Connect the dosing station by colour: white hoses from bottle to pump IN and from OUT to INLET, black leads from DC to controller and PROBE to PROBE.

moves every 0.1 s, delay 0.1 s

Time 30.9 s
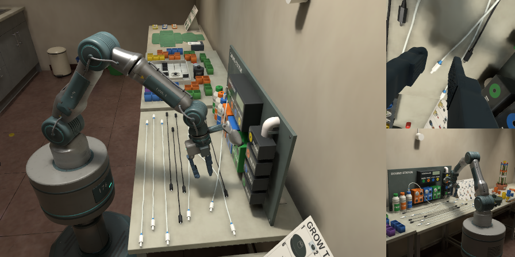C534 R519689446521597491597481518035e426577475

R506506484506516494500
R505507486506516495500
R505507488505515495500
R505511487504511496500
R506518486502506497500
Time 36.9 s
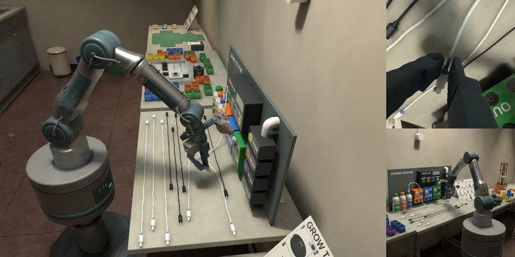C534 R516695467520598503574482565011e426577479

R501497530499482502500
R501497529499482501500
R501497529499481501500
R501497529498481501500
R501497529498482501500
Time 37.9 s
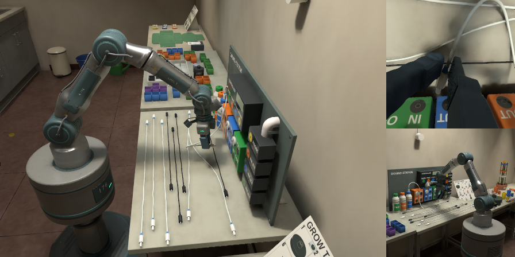C534 R520693499511599507513491599011e431579492

R504501525500483501500
R507504523500488501500
R510507519500494500500
R511509514500497500500
R511510508
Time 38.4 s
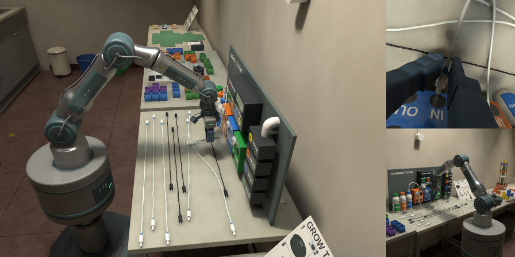C534 R524695513507599508488492599011e437584498

R507506503
hold
hold
hold
R499499500
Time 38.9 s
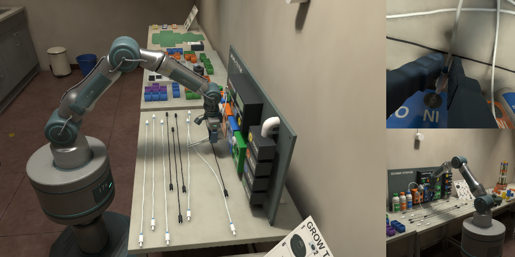C534 R527699515506599509487492599011e440587499

hold
hold
R503499499
R507499499
R508499499
R507499499500499499500
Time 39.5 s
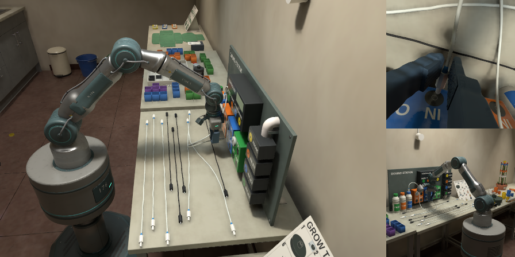C534 R530699515506599509487492599011e441589499

R506498499
R505498499
R505498500
R505498500
R505498500
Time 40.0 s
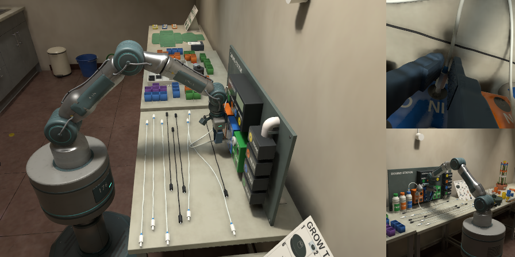C534 R533699515507599508486493599011e444591499

R506498501
hold
hold
hold
hold
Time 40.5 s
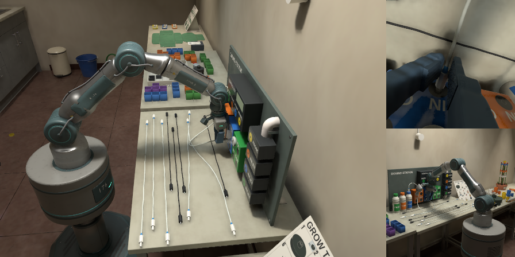C534 R534699515506599508486493599011e445592499

hold
R501498500
R499499500500500499510
R499499500500500499507
hold
hold
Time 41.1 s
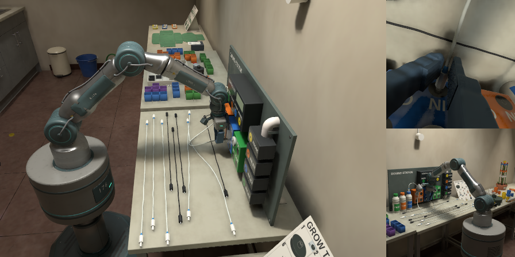C534 R534699515507599508486493599017e445592499

R497498499
R495500499501499498500
R494502499501499496500
R493502498501499494500
R493502498501499495500
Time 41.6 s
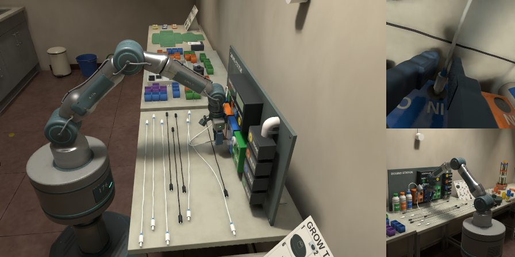C534 R533700515510599509485492599018e443590499

R496501497501499497500
R500500496
R500499496
hold
hold
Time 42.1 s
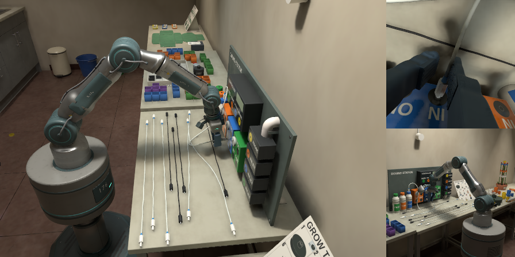C534 R532701514514598510483492598018e441588498

R499498499500500500482
hold
hold
hold
hold
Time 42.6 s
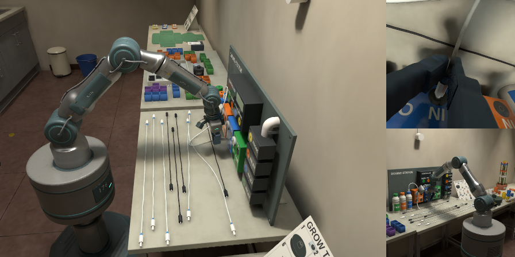C534 R532701514514598510483492598005e441588498

hold
hold
R503497499
R506496500
R510495500
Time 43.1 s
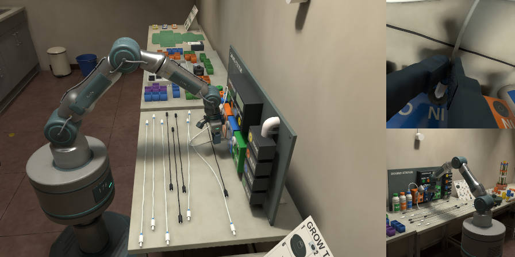C534 R532701514513599510483492598005e441588498

R513495501
R516495501
R518495501
R515496501
hold
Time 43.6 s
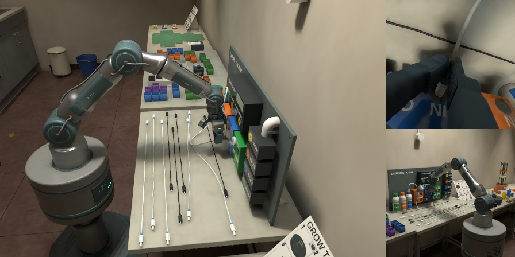C534 R533700514512599510483492598005e443591498

R511497501
R507497500
R503498499
R499498499
R499498499
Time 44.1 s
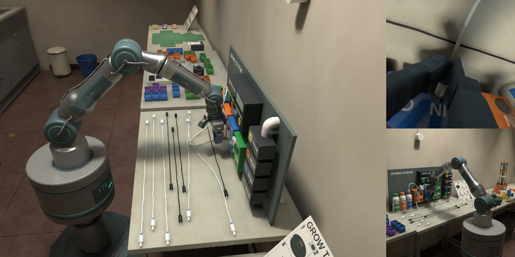C534 R533700514514599510483492598005e442589498

hold
hold
R499498499500501499513
hold
hold
hold
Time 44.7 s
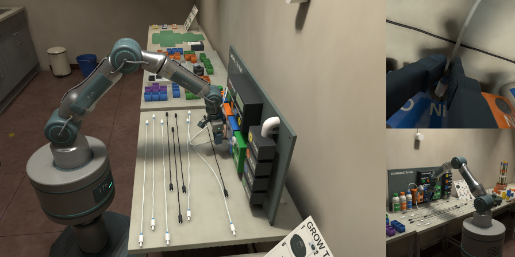C534 R533700514514598510483492598017e441589498

hold
hold
R497493498
R495485497
R491479498500499500515
R487479500500497501500
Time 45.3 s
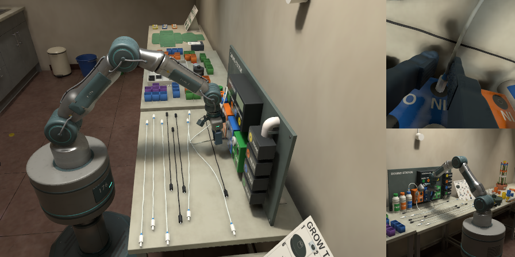C534 R532697513515598510483492598019e440587498

R483485505499493502500
R478493510499488502500
R473498513499484503500
R472498515499483504500
R473498516499483504500
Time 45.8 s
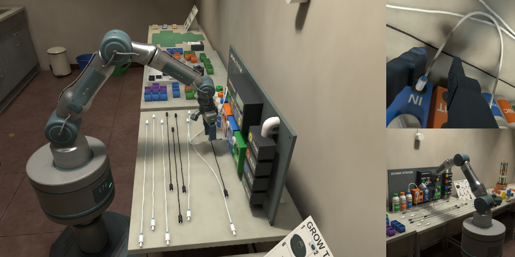C534 R520692519508599511461493592034e432581500

R473499517499483504500
R474499519499482504500
R476499520499482504500
R477500521500483504500
R479499522500483504500
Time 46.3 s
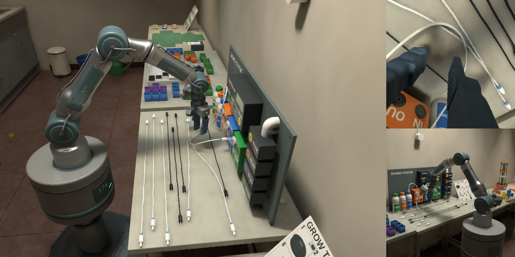C534 R508692529498599510436491576034e429579503

R480499523500483505500
R482499525500483505500
R485499526500483504500
R486499527500483504500
R488499527501483504500
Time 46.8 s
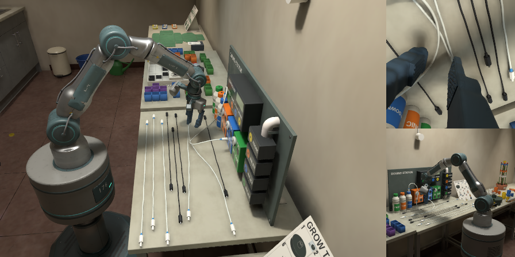C534 R500692544487599507415485551034e429581510

R490500528501483504500
R493500528501483504500
R495499529501483504500
R497499529501483505500
R499500529501483505500
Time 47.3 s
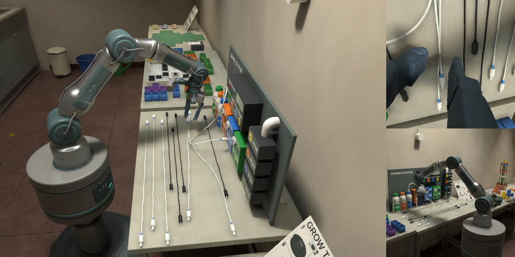C534 R496692560478597503405478521034e433586520

R499502527502484504500
R499505524502485504500
R498509520501488503500
R498516517501493502500
R497519512501497501500
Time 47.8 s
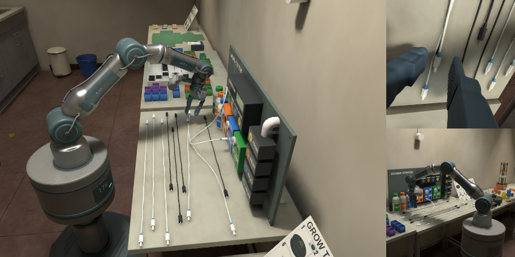C534 R497698574470595497405470494034e440599531

R497519506
R496513502
hold
hold
hold
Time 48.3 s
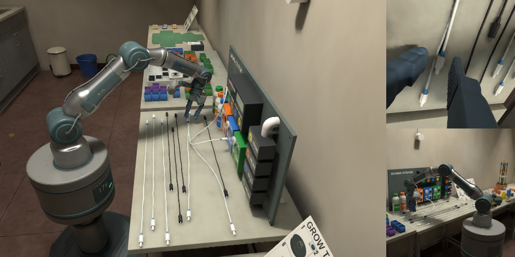C534 R496704576470595498405470493034e441602533

R499499499
hold
hold
R499498498
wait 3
R498508500500500500484
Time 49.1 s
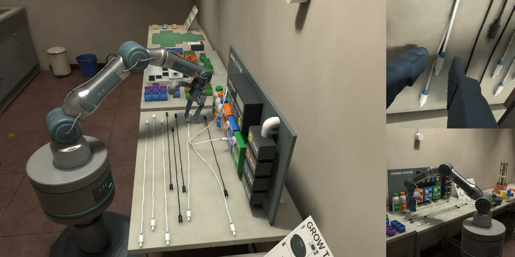C534 R496704576470595498405470493034e441602533

R498517500
R497519500
R497515500500501499500
R496512499
R496510499
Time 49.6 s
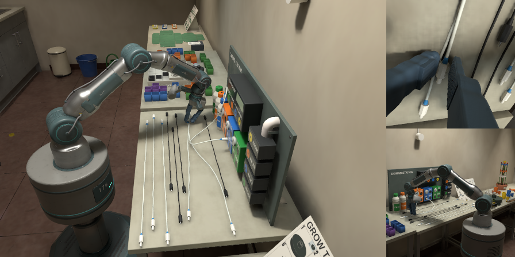C534 R495711576470595498405470494018e442605534

R497507499
R498503499
R498503499
R498503499500500501483
hold
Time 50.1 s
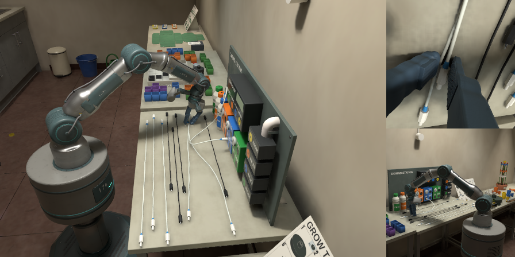C534 R495714576471596498405471494017e443605534

hold
hold
R497497499
R497488499
R498480499
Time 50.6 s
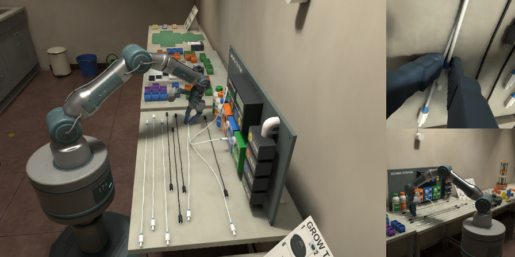C534 R495714576470595498405470494012e443605534

R499477499
R499483499
R499492500
R499497500
hold
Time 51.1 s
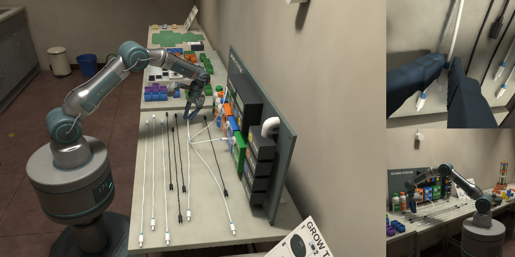C534 R494706576470595498405470494012e441602533

hold
R498488498495496497500
R496478496490493494500
R495472496487491492500
R495472496486490492500
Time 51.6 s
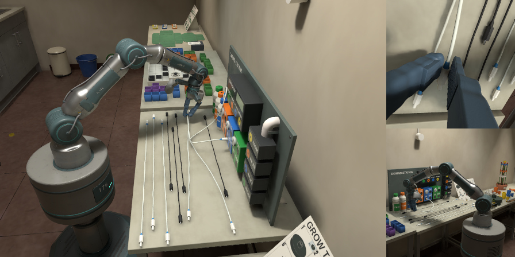C534 R494701575476596487404474490012e438599535

R496471496486490492500
R496471495487490492500
R496470496487490491500
R496469496487490491500
R497469497487489491500
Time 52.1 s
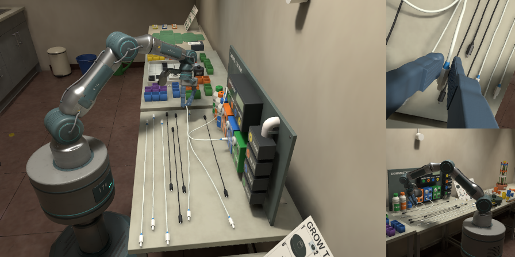C534 R492683573498591458404486475012e426593540

R499470497487489491500
R501470497487490490500
R503469498488490490500
R505469499489489490500
R507470500489489490500
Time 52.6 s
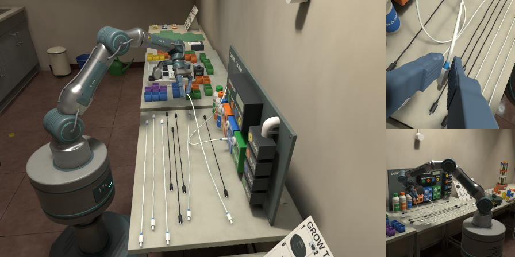C534 R493669572520579442409494460012e419589543

R511471501488489489500
R515473502489489489500
R519476503489489489500
R522480504490488489500
R525485506490488489500
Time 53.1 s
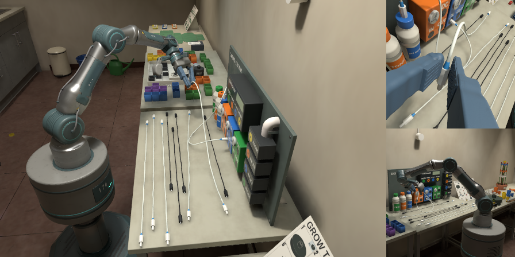C534 R502655574547559434418500442012e414588545

R527488506490488489500
R528491506490488488500
R528493506491488488500
R528496506492487489500
R528499506492487489500
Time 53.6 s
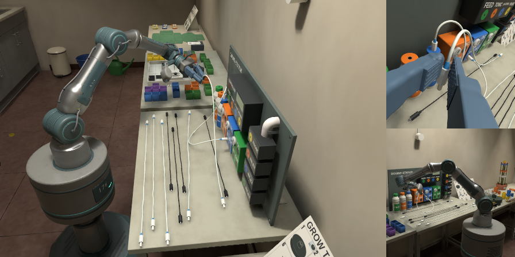C534 R518650577571535438434502425012e416591548

R527500506492487488500
R527502507492487488500
R526502506492487489500
R525503504493488490500
R523505502495491493500
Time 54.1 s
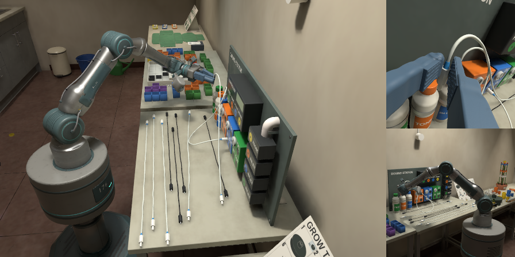C534 R533651581588510454454500411012e421595549

R521506501497495496500
R518507499499497498500
R515506497
R508503497
hold
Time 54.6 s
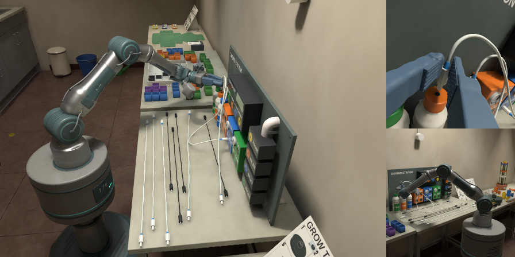C534 R544656580592504461461499408012e428601549

hold
R498498499
hold
hold
hold
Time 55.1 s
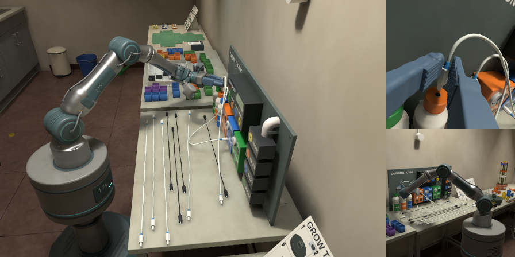C534 R544656580592504461461499408012e428601549

R499503499
R499507498499500499500
R499507498
R499505499
R498504499
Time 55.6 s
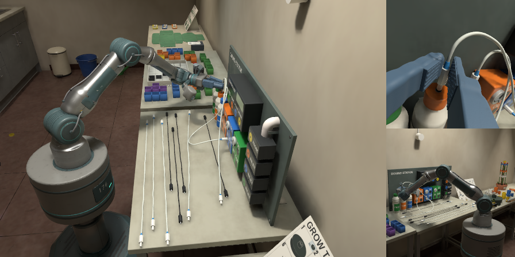C534 R544659580592503461461499408012e428603549

R498504499
R499505499
R499505499
R499504499
hold
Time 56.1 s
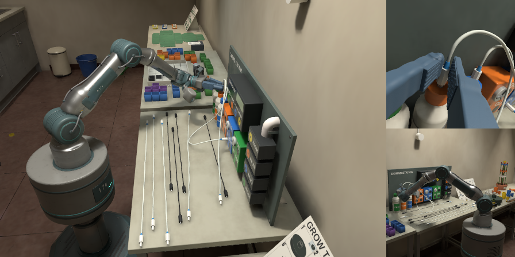C534 R544661580592502461461499408012e429604550

hold
hold
hold
R499502499
R499505499
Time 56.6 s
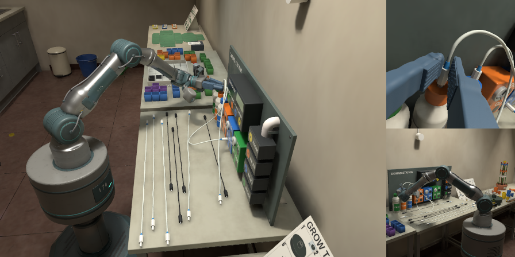C534 R544661580592502461461499408012e429604550

R499508499
R499510499
R499513499
R499515499
R499514499
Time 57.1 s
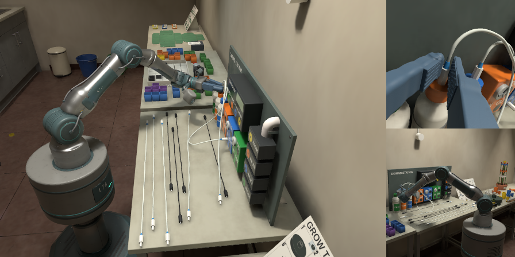C534 R544663580592501461461500408012e430606551

R500515499
R500514499
R500511499500500503500
R500507499
R500502499
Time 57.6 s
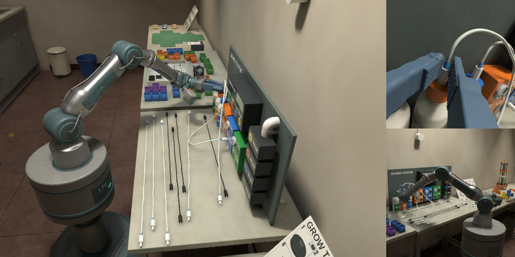C534 R544663580592501460460500408012e430607551

R499499499
R499498498
hold
hold
R499498499500500500510
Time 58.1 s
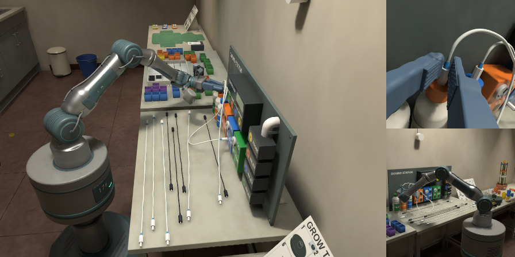C534 R544663580592503461461499408012e429605551

R499498499500500500507
hold
hold
R497498499
R495497499
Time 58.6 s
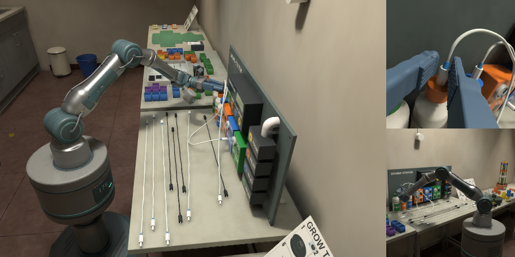C534 R544663580592503461461499408019e429605550

R489496501
R482496504
R478496502502502501515
R479497494506504502500
R481499486509507503500
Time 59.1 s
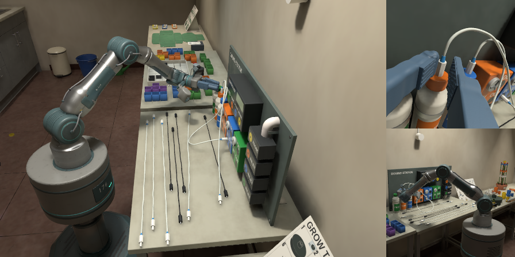C534 R536662581591505459459501409019e426602551

R483499480512510504500
R484501477514511505500
R484500476515511505500
R485500476515512504500
R485501477514512503500
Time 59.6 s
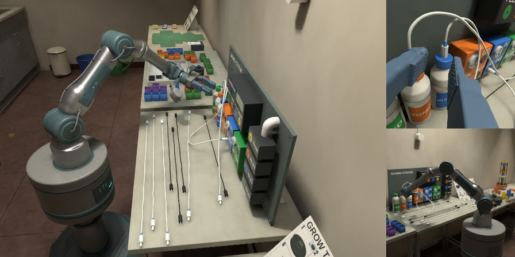C534 R527662570582522447443519420034e421594547

R485501477514512503500
R485501477514512502500
R486500478514512502500
R487501478514513502500
R487501477514513501500
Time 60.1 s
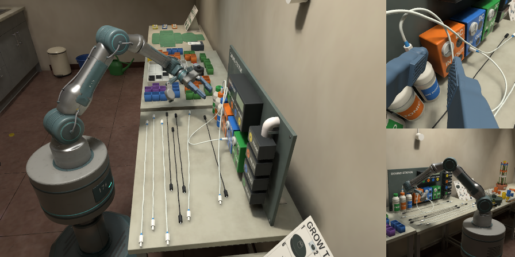C534 R519664557566542438425537445034e419587540

R488502477514513500500
R488501478513513500500
R489501478513513500500
R489502478513513500500
R490502477513513500500
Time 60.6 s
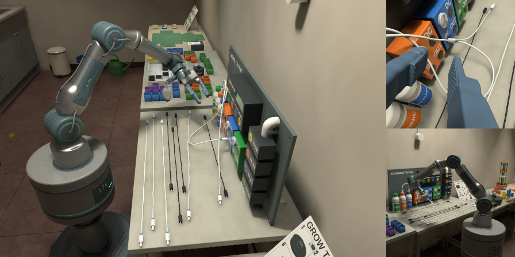C534 R513665545551558436415548476034e417581532

R491502478513513499500
R492502478512514498500
R492502478512514498500
R493502478512514498500
R493502478512514498500
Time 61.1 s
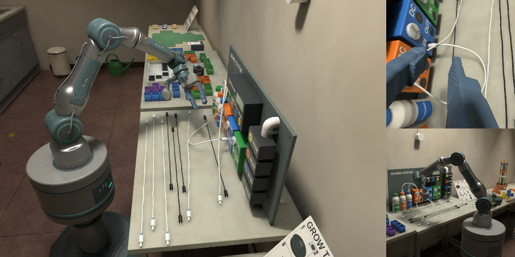C534 R509667535538570439415553507034e416577525

R494503479512514498500
R495503479512514498500
R496503479511515498500
R496503479511515497500
R496504479511515497500
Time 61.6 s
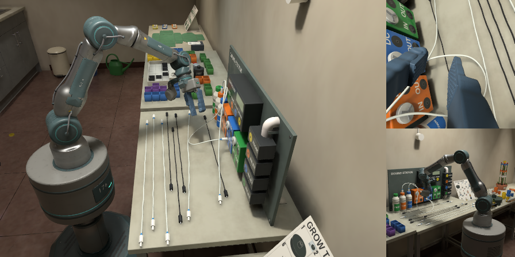C534 R507670523526581447425551541034e416574517

R497503479510514497500
R498503479510514497500
R499503480510515496500
R499503480510516496500
R500503480510515496500
